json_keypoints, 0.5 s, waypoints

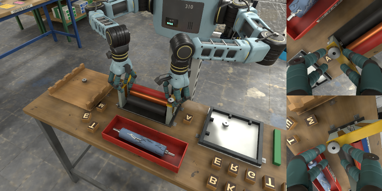R 516 -94 960, 0 0 -100, -94 35 0, 33, tips 18 -25 131, 19 24 131, -19 22 131, -19 -22 131. L 491 128 960, 0 0 -100, -61 -79 0, 33, tips 19 24 131, 19 -24 131, -19 -22 130, -19 22 130. Base. Camera 1025 273 1469, -65 -35 -67, -46 89 -1
{"right": {"points": [516.4, -93.7, 1080.5, 541.1, -103.0, 960.4, 491.4, -84.2, 960.5], "thumb": [18.3, -25.0, 131.1], "index": [18.6, 24.4, 131.5], "middle": [-18.6, 21.9, 130.6], "ring": [-18.6, -21.7, 130.8]}, "left": {"points": [491.3, 128.4, 1080.0, 475.1, 107.5, 960.1, 507.0, 149.2, 960.0], "thumb": [18.7, 24.3, 130.9], "index": [18.6, -24.4, 131.1], "middle": [-18.6, -21.6, 130.4], "ring": [-18.6, 21.8, 130.4]}, "base": [0.0, 0.0, 0.000]}

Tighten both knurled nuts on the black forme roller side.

{"right": {"points": [495.9, -100.1, 1080.3, 512.2, -79.8, 960.3, 478.9, -120.7, 960.4], "thumb": [18.3, -24.4, 131.1], "index": [18.6, 24.5, 131.4], "middle": [-18.6, 23.2, 130.9], "ring": [-18.6, -24.1, 131.1]}, "left": {"points": [491.0, 106.5, 1080.3, 505.6, 84.6, 960.3, 476.1, 127.7, 960.2], "thumb": [18.5, 23.8, 130.9], "index": [18.6, -24.5, 131.0], "middle": [-18.6, -23.1, 130.7], "ring": [-18.6, 23.3, 130.7]}, "base": [0.2, -0.2, 0.000]}
